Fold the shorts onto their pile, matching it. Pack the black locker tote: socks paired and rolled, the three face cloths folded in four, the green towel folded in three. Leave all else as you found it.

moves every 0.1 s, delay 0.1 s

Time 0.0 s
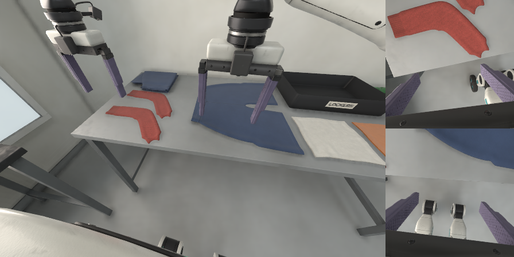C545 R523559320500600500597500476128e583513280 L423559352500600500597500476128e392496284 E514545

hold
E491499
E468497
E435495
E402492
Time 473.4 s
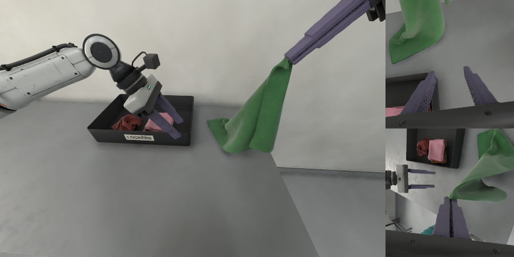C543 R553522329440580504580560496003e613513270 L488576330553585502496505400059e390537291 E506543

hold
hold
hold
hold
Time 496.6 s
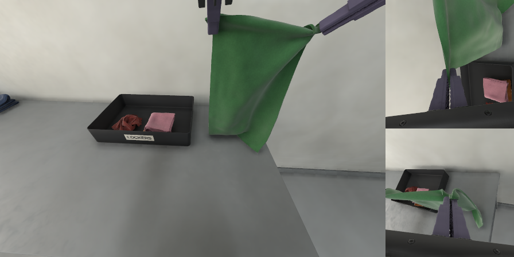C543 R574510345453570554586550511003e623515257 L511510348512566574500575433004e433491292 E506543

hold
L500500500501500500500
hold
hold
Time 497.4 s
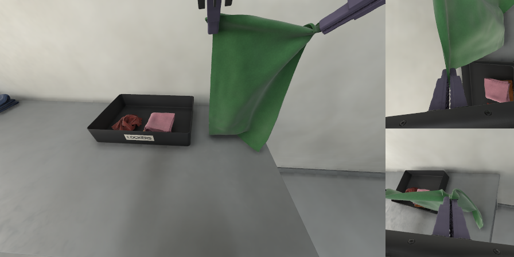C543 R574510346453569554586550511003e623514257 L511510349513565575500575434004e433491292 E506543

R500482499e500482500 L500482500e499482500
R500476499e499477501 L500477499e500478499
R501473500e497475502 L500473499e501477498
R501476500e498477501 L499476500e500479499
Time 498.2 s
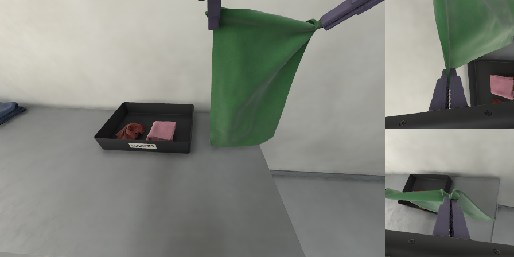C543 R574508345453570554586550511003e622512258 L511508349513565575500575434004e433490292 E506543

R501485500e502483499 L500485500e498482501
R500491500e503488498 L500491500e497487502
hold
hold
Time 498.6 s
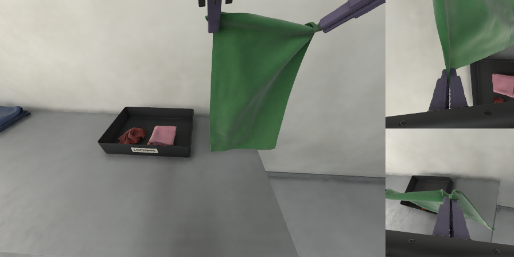C543 R574510345453569554586550511003e623515257 L511510349513565575500575434004e433492292 E506543

R501500500
hold
hold
hold
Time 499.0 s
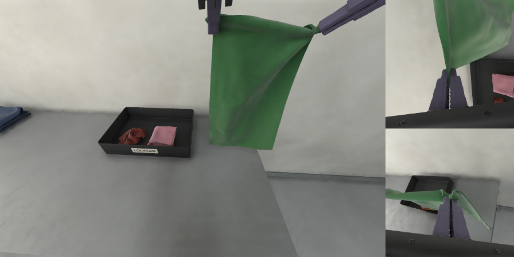C543 R574510345453569554586550511003e623515257 L511510349513565575500575434004e433492292 E506543

hold
hold
hold
hold
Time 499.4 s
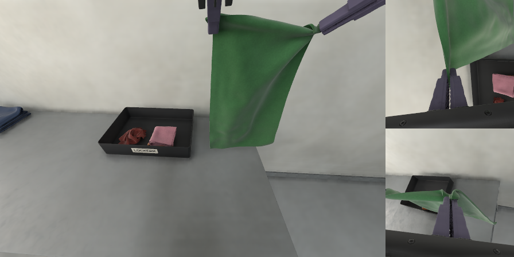C543 R574510345453569554586550511003e623515257 L511510349513565575500575434004e433492292 E506543

L499500500
hold
hold
hold
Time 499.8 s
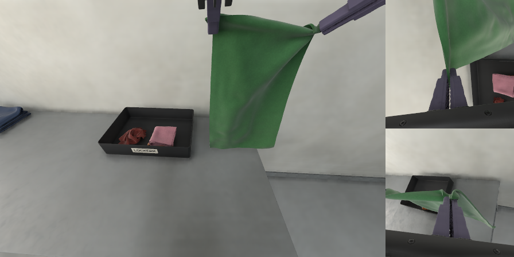C543 R574510345453569554586550511003e623515257 L511510349513565575500575434004e432492292 E506543

hold
hold
hold
hold
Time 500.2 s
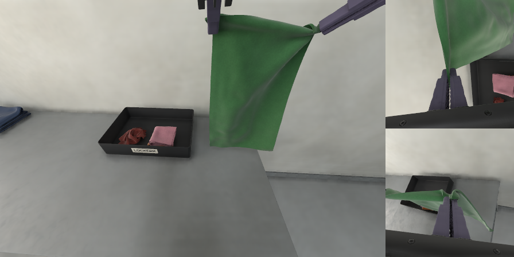C543 R574510345453569554586550511003e623515257 L511510349513565575500575434004e432492292 E506543

hold
hold
hold
hold
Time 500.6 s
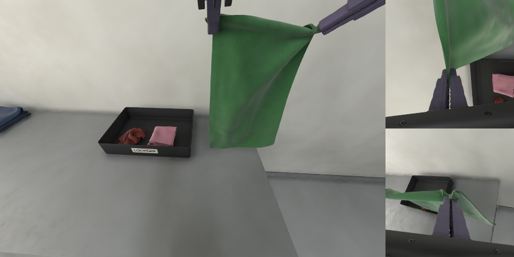C543 R574510345453569554586550511003e623515257 L511510349513565575500575434004e432492292 E506543

hold
hold
hold
hold
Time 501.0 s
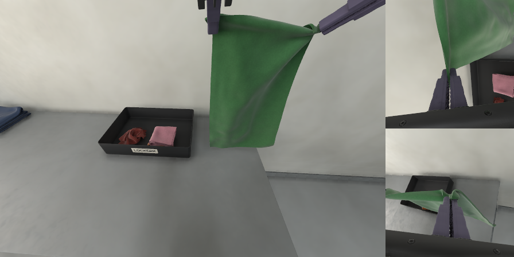C543 R574510345453569554586550511003e623515257 L511510349513565575500575434004e432492292 E506543

hold
hold
hold
hold
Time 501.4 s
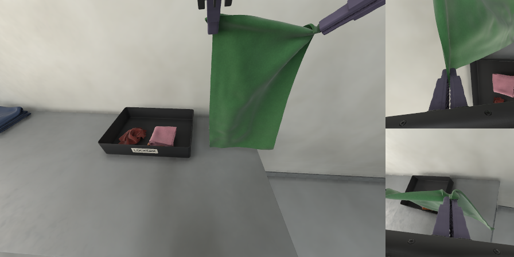C543 R574510345453569554586550511003e623515257 L511510349513565575500575434004e432492292 E506543

hold
hold
hold
hold
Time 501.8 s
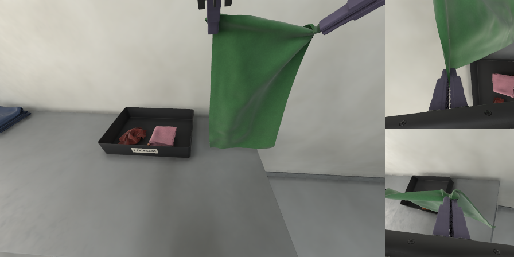C543 R574510345453569554586550511003e623515257 L511510349513565575500575434004e432492292 E506543

hold
hold
hold
hold
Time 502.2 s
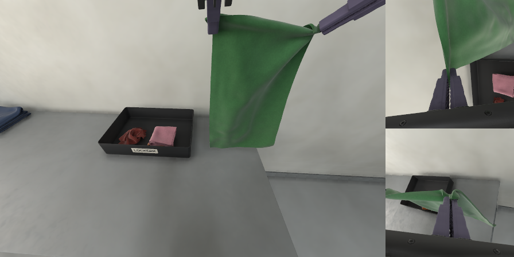C543 R574510345453569554586550511003e623515257 L511510349513565575500575434004e432492292 E506543

hold
hold
hold
hold
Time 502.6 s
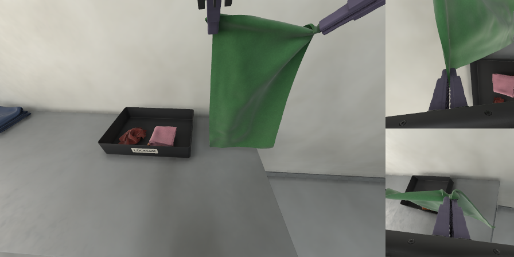C543 R574510345453569554586550511003e623515257 L511510349513565575500575434004e432492292 E506543

hold
hold
hold
hold
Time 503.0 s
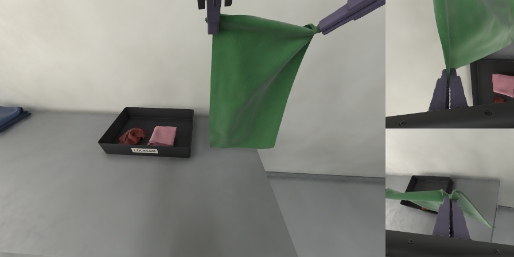C543 R574510345453569554586550511003e623515257 L511510349513565575500575434004e432492292 E506543

hold
hold
R500500502 L500500502
R500500506501501499500 L500500506
R500501511502501499500 L500500510501501499500
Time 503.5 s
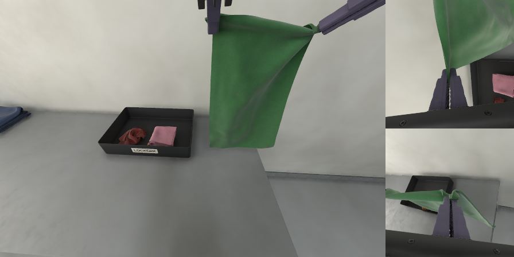C543 R574510346453569554586550511003e623515258 L511510349513565575500575434004e433492292 E506543

R500502514503501499500 L499500514502501498500
R500502518503501498500 L499500519503501498500
R500501523504502498500 L499500523503501497500
R500503526505502498500 L499500526504501497500
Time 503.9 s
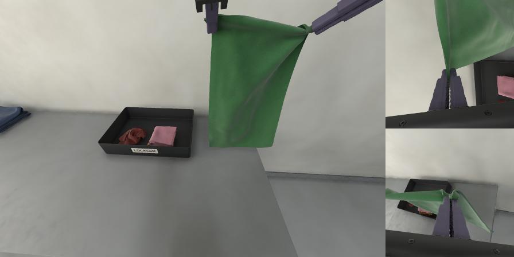C543 R574510353455568558587548512003e620515261 L511510356515563576501577436004e431495294 E506543

R500503528505503498500 L499501529504501497500
R501503530505503498500 L499501531504501497500
R500503532506502498500 L499501532505501496500
R500504533506503497500e490499511 L499500533505501496500e497509504
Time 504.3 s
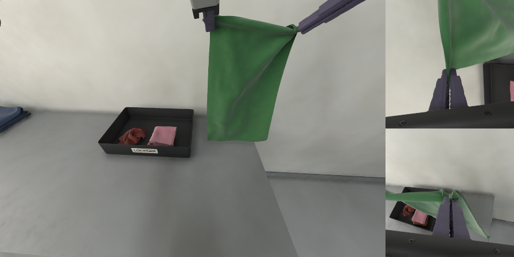C543 R574512366458565564589545512003e616515267 L511511369519558579504580441004e431500297 E506543

R501503533506503497500e489498511 L498500533505501496500e499508504
R501503533507503498500e489500512 L498500533505501496500e500510506
R501504532506503498500 L499500533505501496500e501511506
R501505531506503497500 L499501531505501497500e502510506
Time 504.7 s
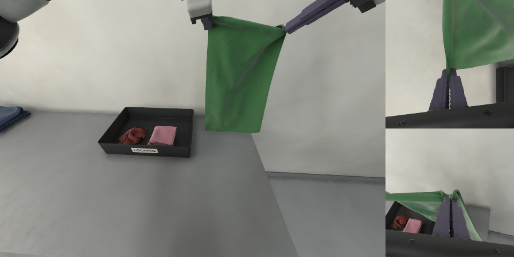C543 R573513381462560570590541513003e611514273 L510511384523551583508584446004e431503299 E506543

R501505529506503497500 L499501529504501497500e502510505
R501505526505503498500 L499500527504501497500
R502505524504503498500 L498501524504501497500
R502505521504502499500 L498501521504501497500
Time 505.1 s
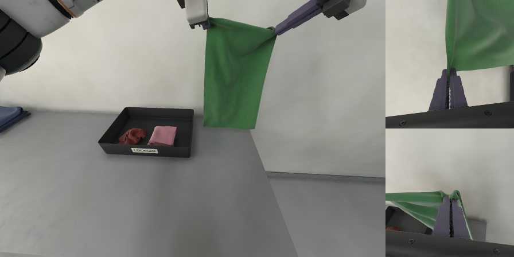C543 R573516393466556576592537513003e605516278 L510512396527546585510586450004e433507301 E506543

R501505517504502499500 L498501517
R502505511 L499500511502500499500
R503505506501502499500 L499501506502500499500
R502505501501501499500 L498503502
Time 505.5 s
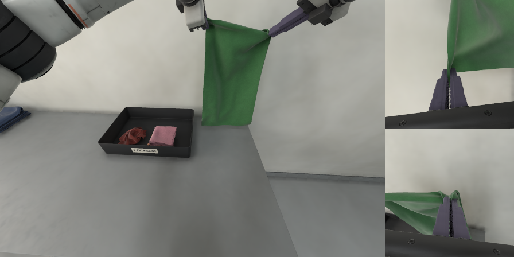C543 R572519399468553578592536513003e603517280 L510513402528543586511587453004e434510303 E506543

R501507496 L498504497
R502508492 L498506492499500500500
R502508488499500500500 L498508489
R502509486 L497509487499499501500
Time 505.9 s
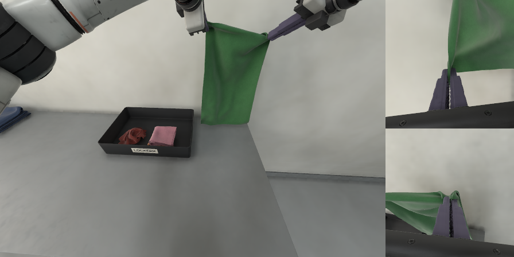C543 R572522397468553579593535513003e607520278 L510515401528543586512587453004e432511303 E506543

R501509485498500500500 L497509485499499501500
R501510483497500501500 L498509483498499501500
R501510481497500501500 L497510482498499501500e490497497
R501511478497499501500 L497510479498499502500
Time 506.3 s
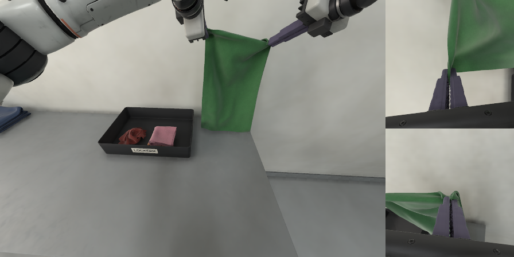C543 R572526391467555577592537513003e613522273 L510520394527545585511586451004e428510302 E506543

R501512476496499501500 L497511476497499502500
R501512474495499501500e514501485 L497512475496499502500
R500513472494498501500 L497513474496500502500
R500513472494498501500 L497514473496499502500
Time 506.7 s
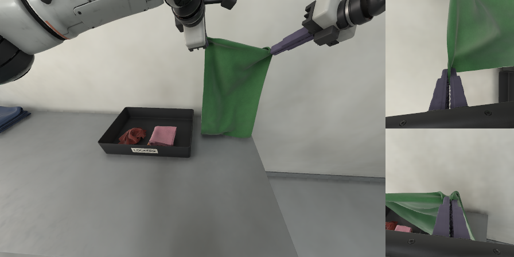C543 R571531380465558573591539513003e619524267 L509525383525549584509585448004e424510301 E506543

R500515473494498501500 L497515473495499502500
R500516473494499501500 L497516473495499503500
R500517473494499501500 L497518474495499503500e495496497
R500519472494498501500 L497519474495499502500
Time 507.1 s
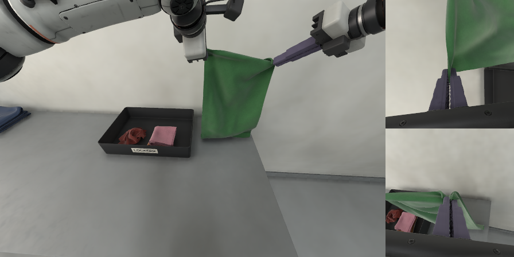C543 R571536370462563568590541512003e623526262 L509531373522554581507582443004e422510301 E506543

R500521472494498501500 L498521473495500502500
R500522472494498502500 L498523473495500503500
R499523472494498502500 L497523473495499503500
R500524472494498501500e510505480 L498524473494499502500
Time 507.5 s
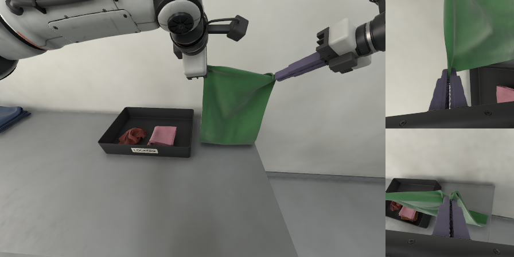C543 R571545359459567562589544511003e628530255 L508540361520560577504578438004e421510300 E506543

R500525471494498501500 L498525473494499502500
R499525471494498502500 L497526473494499503500
R499526472494498502500 L498527473494500503500
R500525473494498501500 L499526474494500502500
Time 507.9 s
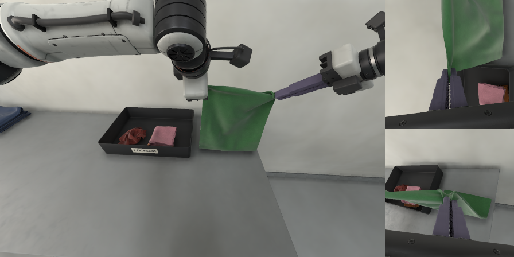C543 R570556347455571555587547510003e632533246 L507551350517567573502573432004e421511301 E506543

R500525473494498501500 L498526475494500502500
R499526473493498502500 L498527475494500502500e504504502
R499525475494498502500 L498525477494499502500e504503502
R500515484496499501500 L499515486496500502500
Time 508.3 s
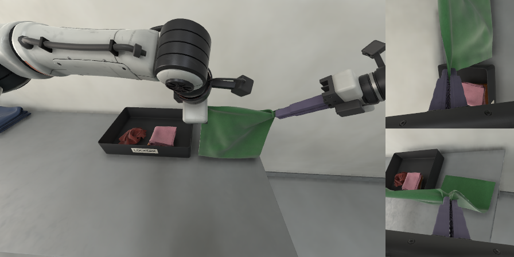C543 R570568334452574546586551508003e635537237 L507564337514574566500567425004e423514302 E506543

L499505495498500501500
R500501498
hold
hold
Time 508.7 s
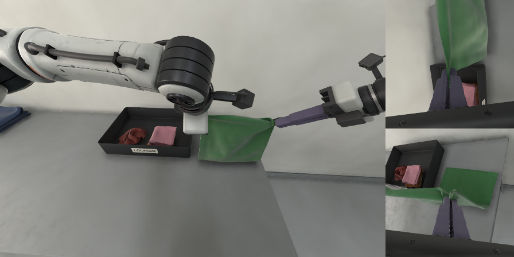C543 R569571331451575544585551508003e636537236 L506567334513576564500565424004e424514303 E506543

hold
L500500500
hold
hold
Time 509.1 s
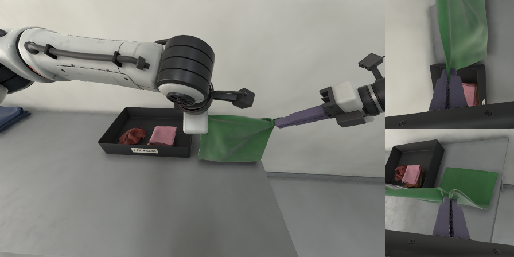C543 R569571331451575544585551508003e636537236 L506567335513576564500564424004e424514303 E506543

hold
hold
hold
hold
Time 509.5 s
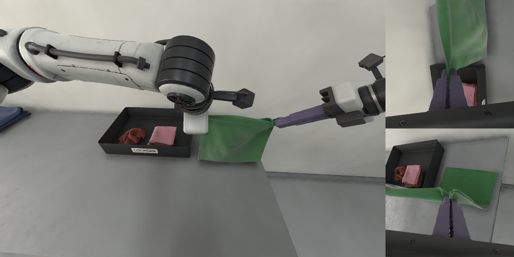C543 R569571331451575544585551508003e636537236 L506567335513576564500564424004e424514303 E506543

hold
hold
hold
hold
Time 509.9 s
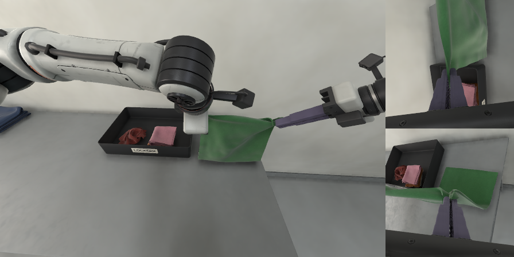C543 R569571331451575544585551508003e636537236 L506567335513576564500564424004e424514303 E506543

hold
hold
hold
hold
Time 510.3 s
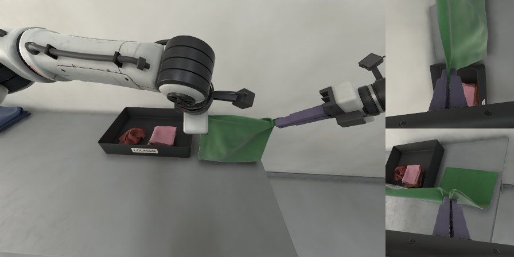C543 R569571331451575544585551508003e636537236 L506567335513576564500564424004e424514303 E506543

hold
R500502497 L499502497499500500500
R500506494499500500500 L499506493498500500500
R500510488497499501500 L499511488496500501500
R499514483495498501500 L498516483494500502500
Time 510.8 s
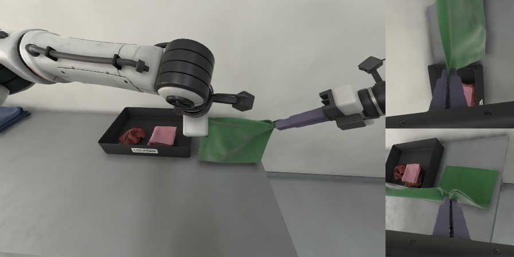C543 R569573328450576542585552507003e636537234 L506570332513578561499562422004e424515303 E506543

R499519479495498501500 L498520479492500502500
R498522476494498501500 L498523475491500502500
R498523473493498502500 L497525473491500502500
R498525471493498502500 L497527471490500503500
